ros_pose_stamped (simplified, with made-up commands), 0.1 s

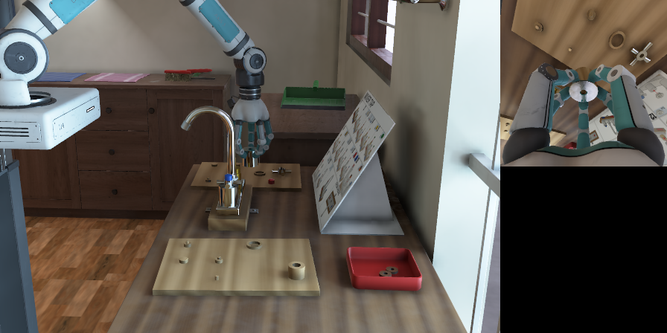R 547 312 909, 0 0 -100, 96 -29 0, 39, tips 0 -28 146, 26 -8 146, 16 22 146, -16 22 146, -26 -8 146. Base. Camera 678 -1242 1352, -8 95 -30, 100 8 0
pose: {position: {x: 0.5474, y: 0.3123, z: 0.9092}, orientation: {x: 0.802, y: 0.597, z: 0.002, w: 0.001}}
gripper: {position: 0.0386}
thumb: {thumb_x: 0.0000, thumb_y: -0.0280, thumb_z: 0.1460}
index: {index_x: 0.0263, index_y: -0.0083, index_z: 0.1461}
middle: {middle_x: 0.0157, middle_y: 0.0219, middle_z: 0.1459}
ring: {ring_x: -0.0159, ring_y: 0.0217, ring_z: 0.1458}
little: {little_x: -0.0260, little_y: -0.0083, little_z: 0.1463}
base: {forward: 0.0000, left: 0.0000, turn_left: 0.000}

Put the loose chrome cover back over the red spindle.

pose: {position: {x: 0.5365, y: 0.2772, z: 0.9458}, orientation: {x: 0.802, y: 0.597, z: -0.001, w: 0.001}}
gripper: {position: 0.0238}
thumb: {thumb_x: 0.0000, thumb_y: -0.0145, thumb_z: 0.1402}
index: {index_x: 0.0059, index_y: -0.0019, index_z: 0.1361}
middle: {middle_x: 0.0041, middle_y: 0.0054, middle_z: 0.1363}
ring: {ring_x: -0.0049, ring_y: 0.0060, ring_z: 0.1367}
little: {little_x: -0.0055, little_y: -0.0019, little_z: 0.1362}
base: {forward: 0.0002, left: 0.0000, turn_left: 0.000}
